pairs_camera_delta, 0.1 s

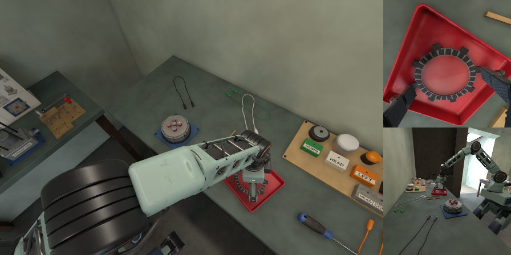R 232 198 651, 28 54 79, 17 -84 51, 127. Base. Camera 689, -9 -53 -84

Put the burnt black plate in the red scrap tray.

position x=+1 y=+3 z=+3 grip=-6 | base forward=+0 left=+0 turn_left=+0.0
